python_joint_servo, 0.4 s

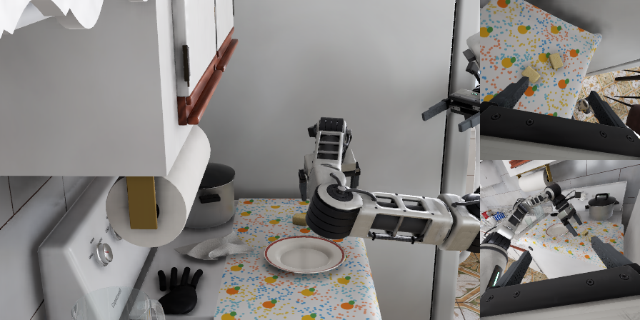R joints 64 45 -16 132 -72 69 7, 314 -62 245, 19 94 -28, 98 -20 -1, 110. L joints 114 63 -93 113 -75 73 16, 450 199 93, 34 -36 -87, -59 -80 10, 110. Torso joints 373. Camera -555 1325 694, 72 -61 -33, -65 -76 -2
right.servo_j([1.118, 0.782, -0.281, 2.305, -1.265, 1.203, 0.124])
right.gripper.move(0.110)
left.servo_j([1.983, 1.107, -1.630, 1.971, -1.316, 1.272, 0.284])
left.gripper.move(0.110)
torso.move(0.373)

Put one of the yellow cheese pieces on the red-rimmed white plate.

left.servo_j([2.202, 0.914, -1.937, 2.015, -1.449, 1.128, 0.739])
